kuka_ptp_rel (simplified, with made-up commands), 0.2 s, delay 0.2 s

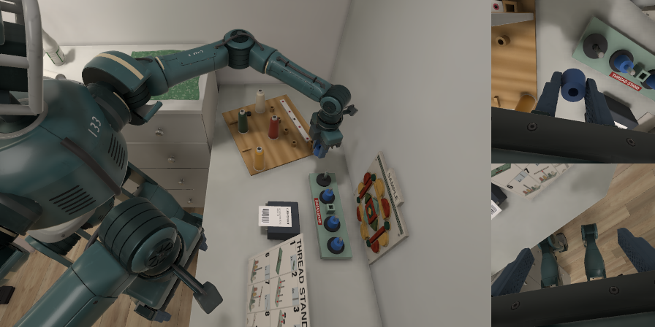R joints 112 32 -87 105 -68 99 -105, 399 -99 374, 0 0 -100, 0 -100 0, 110. L joints 89 57 -98 70 93 -82 53, 527 427 163, -1 -1 -100, 63 -77 0, 30. Torso joints 279. Base. Camera 553 -143 858, -26 51 -82, 91 41 -4

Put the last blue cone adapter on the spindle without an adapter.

L: PTP_REL {A1 -1.71, A2 -3.21, A3 0.43, A4 -4.82, A5 0.12, A6 1.27, A7 -3.69}
L: GRIP(25.3)
